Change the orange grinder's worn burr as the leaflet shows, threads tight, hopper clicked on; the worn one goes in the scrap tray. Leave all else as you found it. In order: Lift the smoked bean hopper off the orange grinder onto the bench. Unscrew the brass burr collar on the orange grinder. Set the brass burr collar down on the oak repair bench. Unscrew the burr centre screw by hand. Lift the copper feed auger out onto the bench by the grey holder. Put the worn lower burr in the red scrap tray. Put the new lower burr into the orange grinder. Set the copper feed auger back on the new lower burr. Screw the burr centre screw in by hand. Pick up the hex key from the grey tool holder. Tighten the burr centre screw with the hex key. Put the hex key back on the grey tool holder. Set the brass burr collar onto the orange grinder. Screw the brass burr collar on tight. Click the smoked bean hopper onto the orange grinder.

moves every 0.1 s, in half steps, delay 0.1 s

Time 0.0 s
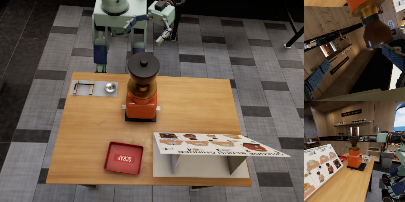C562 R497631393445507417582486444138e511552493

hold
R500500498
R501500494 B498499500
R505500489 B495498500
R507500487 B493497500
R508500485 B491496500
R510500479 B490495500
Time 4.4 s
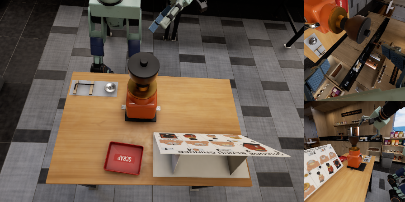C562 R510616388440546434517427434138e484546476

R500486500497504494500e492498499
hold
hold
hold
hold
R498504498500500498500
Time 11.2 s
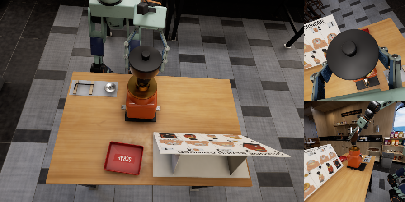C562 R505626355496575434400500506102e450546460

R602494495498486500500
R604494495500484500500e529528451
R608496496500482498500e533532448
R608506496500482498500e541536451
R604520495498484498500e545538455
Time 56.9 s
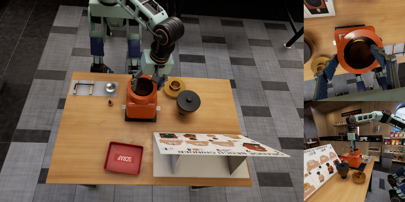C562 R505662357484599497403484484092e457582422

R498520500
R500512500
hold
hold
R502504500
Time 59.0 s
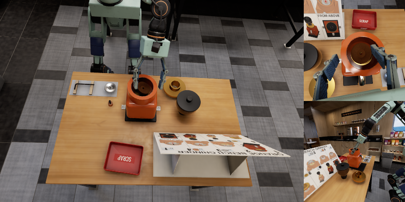C562 R507658359498582443402486484093e445557444

R519472504504500463500
R521476504505500469500
R523482504504498477500e468502505
R525494505503498488500
R525504507501498494483
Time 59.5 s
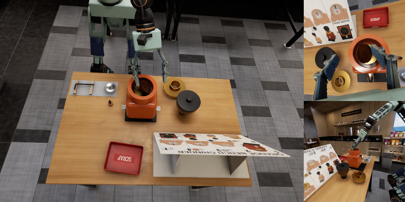C562 R509651359518581444402511485093e437555449

R519508506
R504508502502500496469
R486500500
R484500500500500498478
R486502500
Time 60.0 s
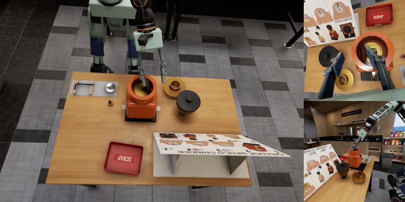C562 R511652360520581445402514485061e437555449

R488502499500500500475
R486504500
R486504498500500500475
R485506496
R488506497
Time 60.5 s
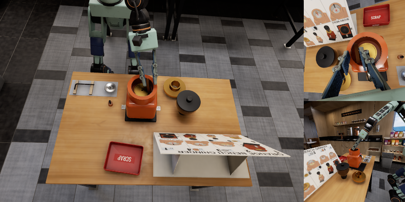C562 R507653360521581445402514484024e435555450

R492504499
hold
hold
R500500500500500500484
hold
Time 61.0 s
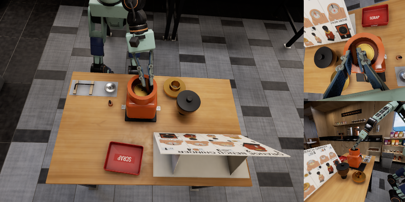C562 R505654359521581445402514484016e434555450

hold
hold
hold
hold
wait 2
R498472498
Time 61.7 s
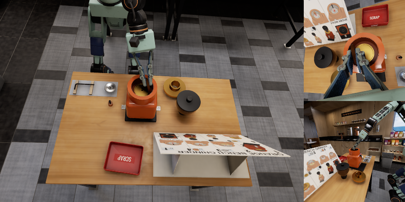C562 R505654359521581445402514484009e434555450

R493446495e478496516
R482438480503500490500
R467448457504500479500
R455468436503500470500
R452490427502502466500
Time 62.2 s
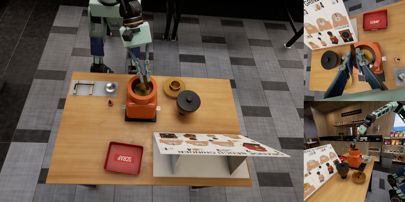C562 R501642355526580446403521485009e425557452

R451504419504502463500e407594458
R455510418504502463500e414612453
R457526416502502466500
R465542415501502470500
R479560422501502476500
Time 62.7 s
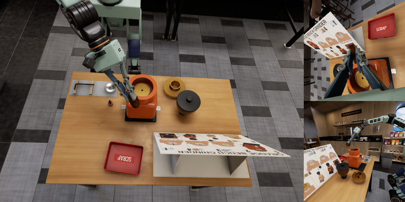C562 R487645331552568449417554488009e401590437

R490574429500502484500
R499582434501502488500e513594454
R503582439499502492500e522590457
R503584439499502492500
R505584439499502492500
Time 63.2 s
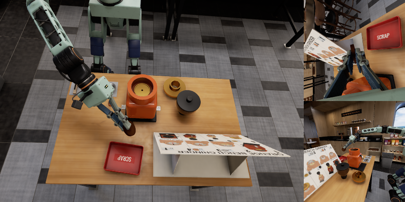C562 R485663314561562450425565489009e403612427

R506582441499502494500
R506578443499502494500
R503560453499502494500
R503542468500502496500
R504520483
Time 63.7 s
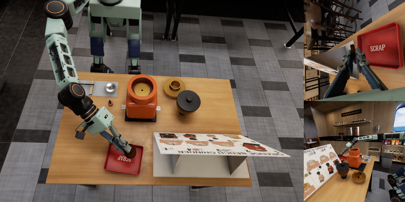C562 R485685299565558450430570490009e417634418

hold
hold
R500496500
R500500500
R496514500
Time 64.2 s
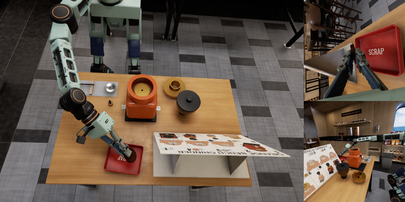C562 R485688296564557449430571491009e420636416

R490528501
R492536501
R496536500
R502534500
R502530500
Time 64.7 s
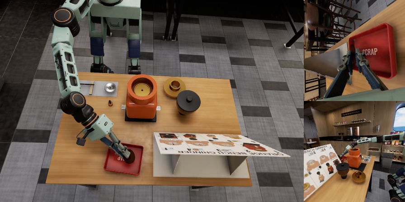C562 R484697297564557449430571491009e422642417

R498518500
hold
hold
hold
R502500500500500500517
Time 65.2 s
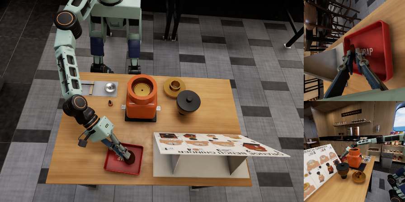C562 R484700297564557449430571491009e422643417

hold
hold
hold
R498500500
R487502495499498506500e504502502
